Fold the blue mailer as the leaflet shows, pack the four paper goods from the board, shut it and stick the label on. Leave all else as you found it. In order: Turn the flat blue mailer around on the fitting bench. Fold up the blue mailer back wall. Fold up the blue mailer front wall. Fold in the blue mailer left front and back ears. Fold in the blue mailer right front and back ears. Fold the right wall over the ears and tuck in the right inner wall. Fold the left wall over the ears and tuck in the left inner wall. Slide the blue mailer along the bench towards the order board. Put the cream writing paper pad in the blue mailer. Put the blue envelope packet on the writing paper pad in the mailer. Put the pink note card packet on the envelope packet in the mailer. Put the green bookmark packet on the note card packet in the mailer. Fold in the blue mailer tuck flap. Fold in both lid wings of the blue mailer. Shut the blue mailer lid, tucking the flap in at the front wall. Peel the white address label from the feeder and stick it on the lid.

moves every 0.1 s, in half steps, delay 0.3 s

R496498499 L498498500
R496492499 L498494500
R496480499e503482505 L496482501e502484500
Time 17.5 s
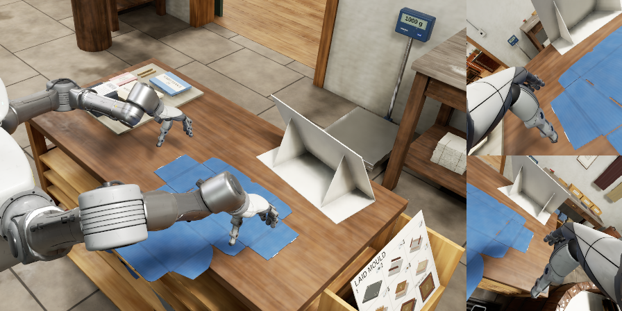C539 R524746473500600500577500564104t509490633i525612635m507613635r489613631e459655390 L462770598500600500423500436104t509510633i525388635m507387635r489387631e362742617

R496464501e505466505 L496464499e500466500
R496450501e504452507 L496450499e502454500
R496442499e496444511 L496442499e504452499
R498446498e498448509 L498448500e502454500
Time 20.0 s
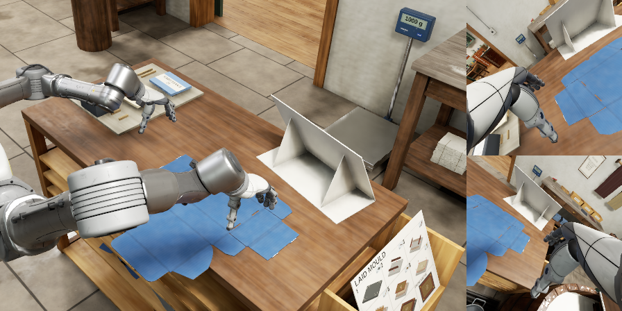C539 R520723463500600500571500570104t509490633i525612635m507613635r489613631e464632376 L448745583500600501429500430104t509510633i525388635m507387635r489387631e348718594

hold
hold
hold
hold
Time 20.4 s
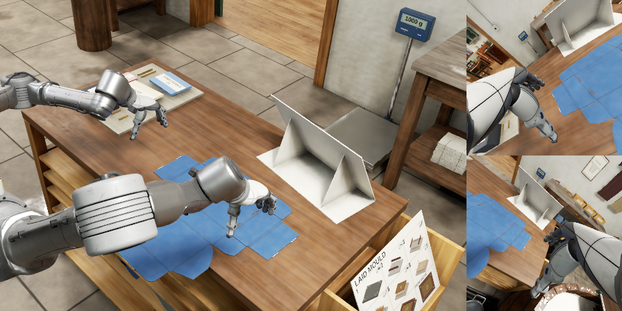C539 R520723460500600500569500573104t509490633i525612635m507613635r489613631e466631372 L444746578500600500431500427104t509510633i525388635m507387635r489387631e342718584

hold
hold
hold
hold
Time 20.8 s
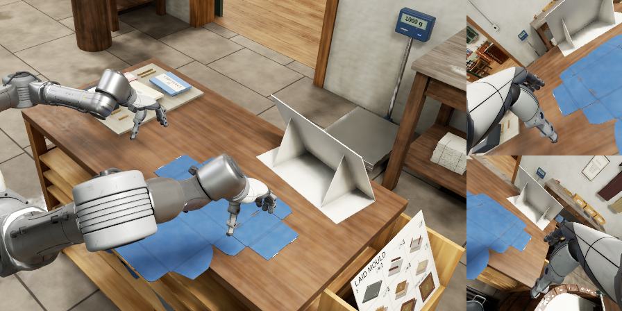C539 R520723460500600500569500573104t509490633i525612635m507613635r489613631e466632371 L444746578500600500431500427104t509510633i525388635m507387635r489387631e343718584

hold
hold
L497502495498504500500
L496510491497514505500
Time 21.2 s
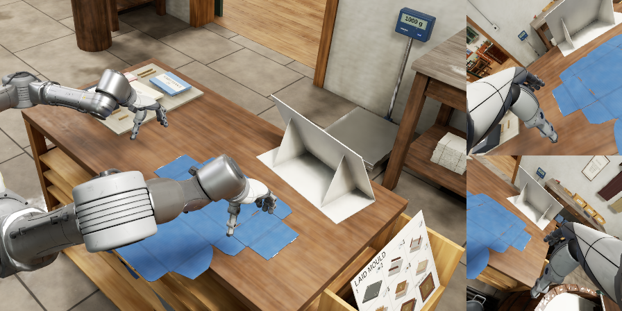C539 R520723461500600500569500573104t509490633i525612635m507613635r489613631e466632371 L444746578500600500431500427104t509510633i525388635m507387635r489387631e343718584

L493520485493526508500e493512497
L493526477488540509500e489520496
L491532469485550507500e485524495
L490534463484560503500e481524496
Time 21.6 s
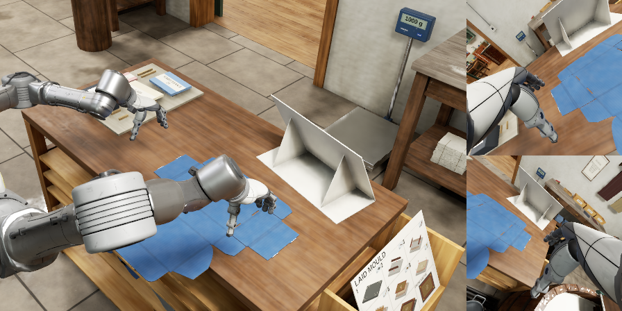C539 R520723460500600500569500573104t509490633i525612635m507613635r489613631e466632371 L444747577498600499428498430104t509510633i525388635m507387635r489387631e342718584

L489532459483568498500e476528495
L491528457481572490500e474536491
L494520456483572479500e472534492
L497510458485570470500e471534490
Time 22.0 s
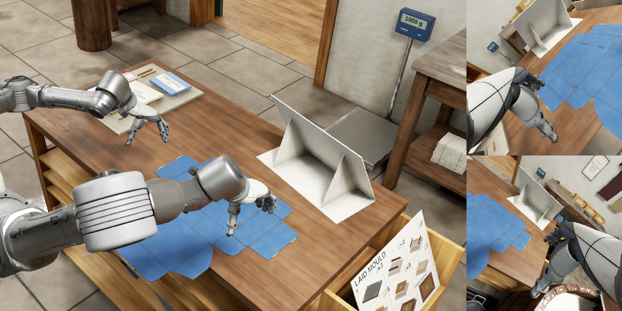C539 R520723460500600500569500573104t509490633i525612635m507613635r489613631e466632371 L442754571491599492409489459104t509510633i525388635m506387635r489387631e339723584

L498502464487564462500e469532490
L501494469488554456500
L504488479492544453500
L505484485494534454500e475526489
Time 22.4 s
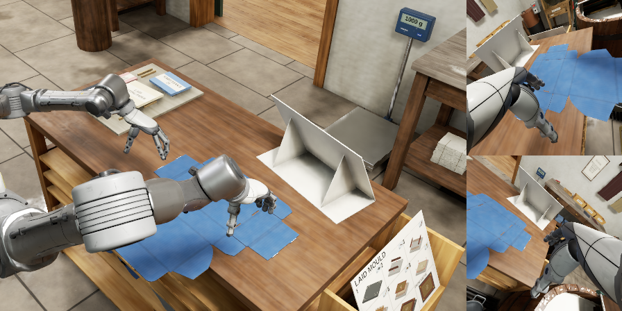C539 R520723460500600500569500573104t509490633i525612635m507613635r489613631e466632371 L442759562497599485401498510104t509510633i525388635m506387635r489387631e333729582

L506484490497526458500e480518492
L505484495498518464500e484516493
L502486500500510471500e489514494
L500490502500504482500e493508495
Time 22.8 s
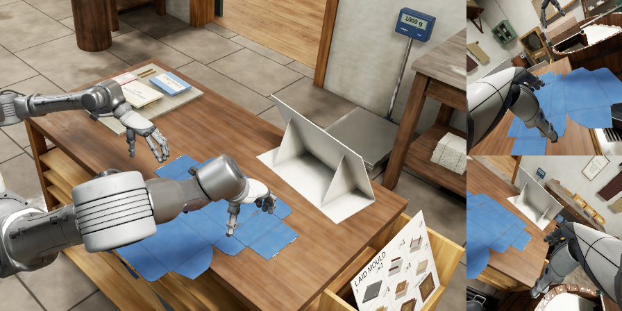C539 R520723460500600500569500573104t509490633i525612635m507613635r489613631e466632371 L444757556521595477414529541104t509510633i525388635m506387635r489387631e327735580

L498494500500502492500
hold
hold
hold
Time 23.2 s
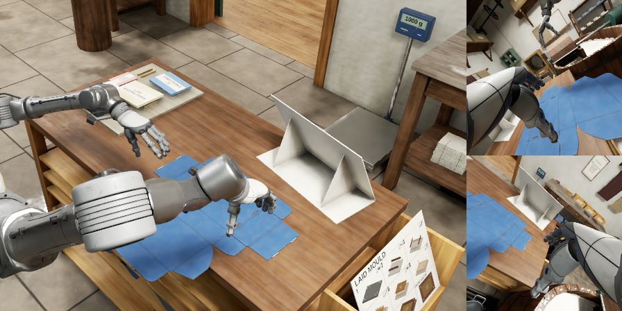C539 R520723460500600500569500573104t509490633i525612635m507613635r489613631e466632371 L446754556538589474426546549104t509510633i525388635m506387635r489387631e323737579

hold
hold
L496496499
hold
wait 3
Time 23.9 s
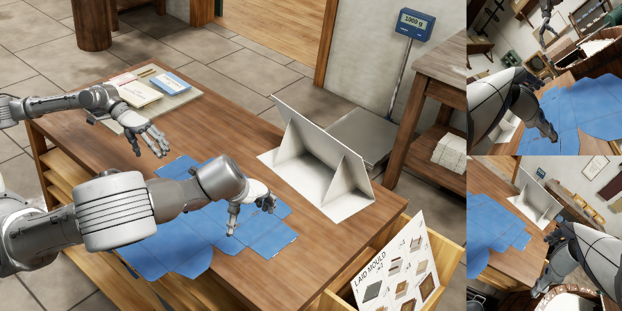C539 R520723460500600500569500573104t509490633i525612635m507613635r489613631e466632371 L446754556539588474426547549104t509510633i525388635m506387635r489387631e323737579

R500496498
R507494494502500498500e507510494
R516492490501498496500e512524481
R525488484501498496500e516536470
R533488481503496493500e517544466
R538488475503496493500e522556458 L498498498
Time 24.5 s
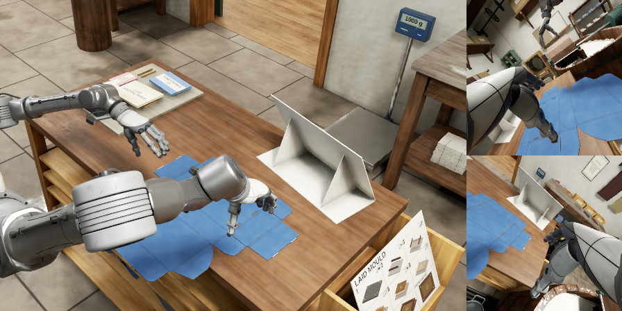C539 R521723460500600500569500573104t509490633i525612635m507613635r489613631e466632370 L445754556539588474426547549104t509510633i525388635m506387635r489387631e323737579

R541492473501494494500e525570456
R541498471501492496500e527584455
R540506469501490496500e529598457
R536514469502486498500e531610463
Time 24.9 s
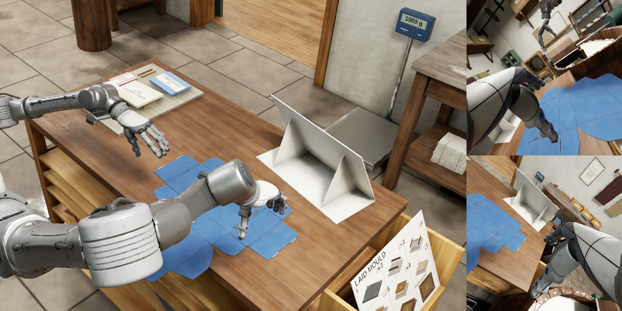C539 R528721457504600502567496574104t509490633i525612635m507613635r489613631e470642362 L445753556539588474426547549104t509510633i525388635m506387635r489387631e323737579

R529526473500482502500e530620469
R518538480501478506500e531632481
R507544496501470506500e533636499
R498554511504464507500e534648515
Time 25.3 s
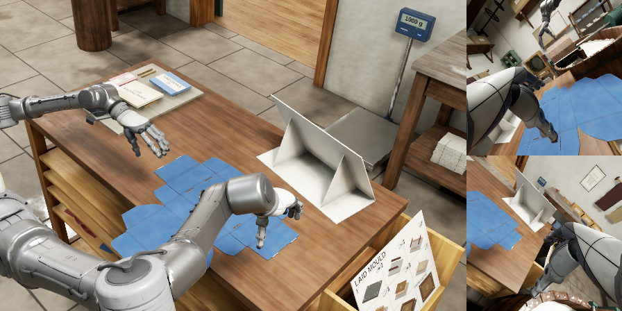C539 R537722452506600503561494579104t509490633i525612635m507613635r489613631e476662353 L446753556539588474426547549104t509510633i525388635m506387635r489387631e323737579

R490558527506460509500e532648532
R478560542510454510500e530646551
R467558554514448509500e525640566
R457556565516446509500e519630578
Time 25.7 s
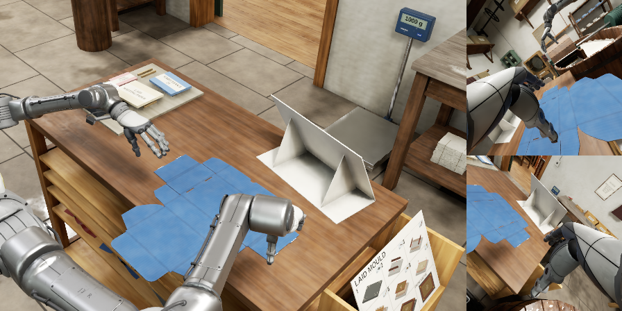C539 R540732450500600506544494590104t509490633i525612635m507613635r489613631e481690351 L446754556539588474426547549104t509510633i525388635m506387635r489387631e323738579

R448548573520444506500e513620587
R443540578523444503500e509606594
R440532579525446503500e505590595
R440524579527448502500e501578596
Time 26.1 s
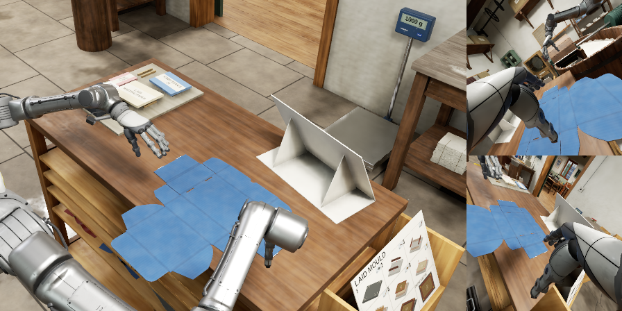C539 R534745461490599514510487599104t509490633i525612635m506613635r489613631e486718362 L446754556539588474426547549104t509510633i525388635m506387635r489387631e323737579

R440516573527454500500e497564591
R445510565526460498500e494552583
R448506554522466499500e494540573
R458502544518472500500e495530561
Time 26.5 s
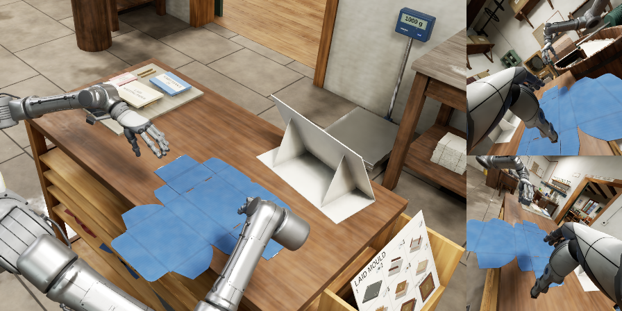C539 R522752478481595525472470591104t509490633i525612635m506613635r489613631e487738381 L446754556539588474426547549104t509510633i525388635m506387635r489387631e323737579

R468500532515480501500e496520546
R480498519510488500500
R490498508504494499500
hold
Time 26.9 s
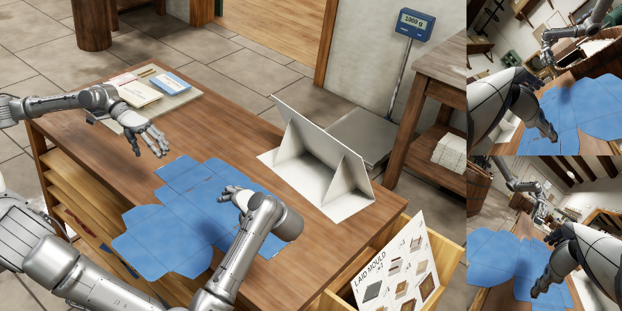C539 R512754491473590535450456575104t509490633i525612635m506613635r489613631e486747395 L445754556539588474426547549104t509510633i525388635m506387635r489387631e323737579

hold
R498498498
hold
hold
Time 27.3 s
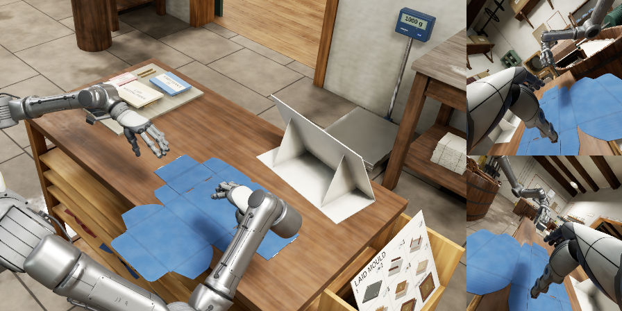C539 R510754493471588537446453570104t509490633i525612635m506613635r489613631e485748398 L445754556539588474426547549104t509510633i525388635m506387635r489387631e323737579

R495496497
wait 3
R501522496t500502501i500498501m500498500r500498500 L493522504t500498501i500502501m500502500r500502500
R503548493t501506501i500494501m500494500r500494500 L491550506t501494501i500506501m500506500r500506500
R491576504t501508500i500491500m500491500r500491500 L503578493t501492500i500509500m500509500r500509500
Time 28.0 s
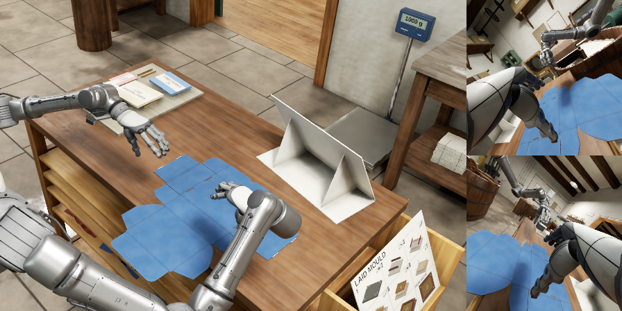C539 R510754493471588537446453570104t509490633i525612635m506613635r489613631e485748398 L445754556539588474426547549104t509510633i525388635m506387635r489387631e323737579

R476590522t502509500i500493499m500490500r500490500 L520592477t502491500i500507499m500510500r500510500
R455596539500500500500t502510500i500495498m500490500r500490500 L538594459t502490500i500505498m500510500r500510500
R447588547t502510500i500495499m500490500r500490500 L548588450t502490500i500505499m500511500r500510500
R450576542t501505500i500495500m500495500r500495500 L543578456t501495500i500505500m500505500r500505500
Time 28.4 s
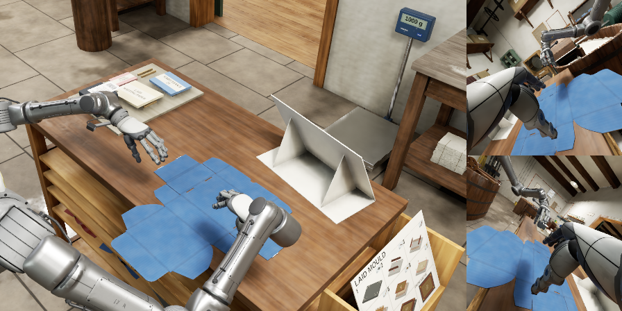C539 R510763493471588537446453570093t510496634i525604637m506607635r489607631e483752398 L445763556539588474426547549093t510504634i525395637m506393635r489393631e322742577

R463566529t501504500i500494500m500495500r500495500 L530568467t501496500i500506500m500505500r500505500
R479556515t500503500i500494500 L515558482t500497500i500506500
R491550504t500508500 L503550493t500492500
R498538500t500501500i500499500 L498538498t500499500i500501500
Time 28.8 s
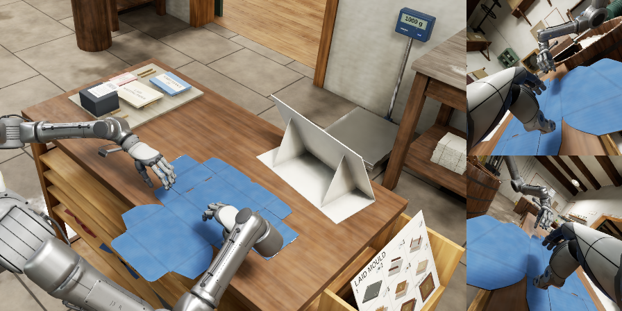C539 R501782502471588537446453570072t512508634i525597635m506595635r489595631e476761402 L454782548539588473426547549072t512492634i525403635m506406635r489405631e330752569

R498528498i500499500m500499500 L498528498i500501500
L498514498
R498510498
R498510500t499494500 Lt499506500
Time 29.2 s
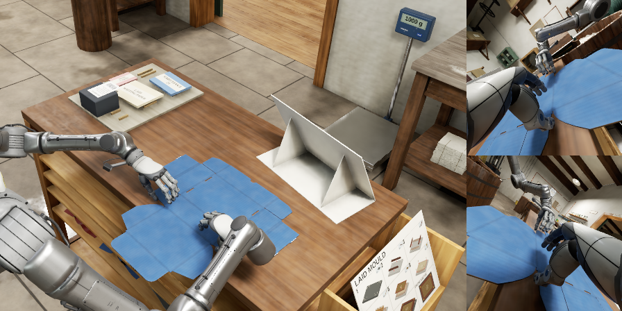C539 R498792504471588537446453570062t512513634i525591635m506592635r489592631e472764404 L456793545539588474426547549062t512487634i525409635m506409635r489408631e332757565

Lt499507500
R495508503t499492501 L501510496t499508501
R487504515502502502500t498491501 L514506489498498498500t498509501
R475500526t498490501 L527502484498494498500t498510501
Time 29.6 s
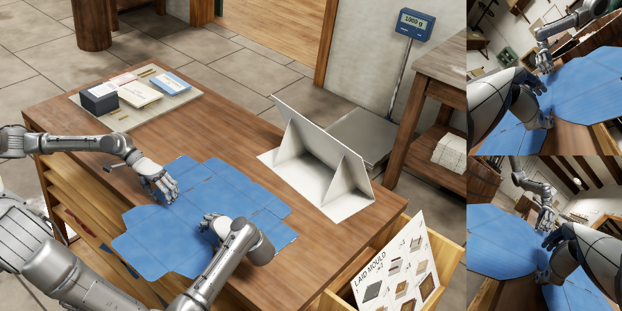C539 R498793503472589537446454570059t513516633i525591635m506591635r489592631e472764405 L456793546539589475426546549060t513484633i525409635m506409635r489408631e333756565

R455502518501494504500t499492500 L538504498498488498500t499508500
R437504502501484504500 L546504521497480497500t499505500
R421504487503480503500t500499500 L551506544499474496500
R415504484503482503500 L553504556499470496500t499504500
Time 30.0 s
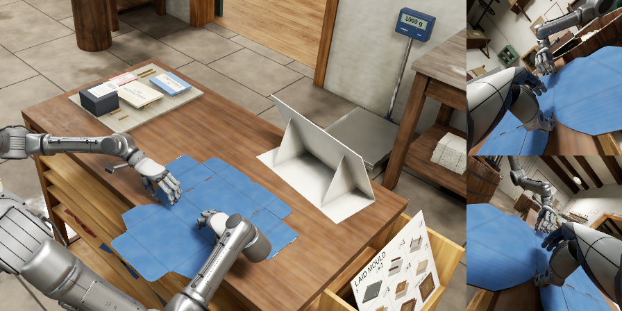C539 R496792506473589537446454571067t512507634i525591635m506591635r489592631e472765405 L459792544539589476425546547067t512491634i525409635m506409635r489408631e335757565

R414504492t500501500 L556506559499468496500
R420504507t500502500 L564506558499468496500
R423504521t501504500 L571506552502476498500t500502500
R421502532 L577506544502482498500t500501500
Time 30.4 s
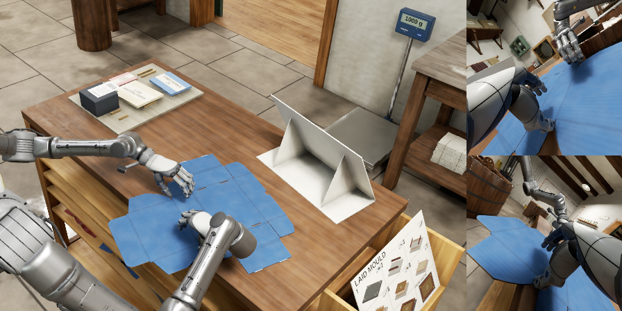C539 R481792504469589533438454563069t511506634i525591635m506591635r489592631e468768403 L470792554543589483417546532067t512492634i525409635m506409635r489408631e341758562

R419500542t501504500 L578506536501486496500
R423500550 L573506527501486496500t500500501
R429500557t500503501 L567506516501488496500
R434498562 L563504507501490496500t500501500
